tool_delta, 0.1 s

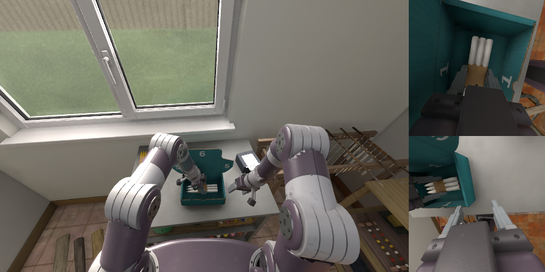R 162 724 361, -31 94 15, 95 31 4, 66. L -5 804 418, 34 94 1, 4 -1 -100, 44. Base. Camera 854, 0 69 72, 100 0 0

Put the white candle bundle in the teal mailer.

R500500500 L492498522501500501490 B500500500
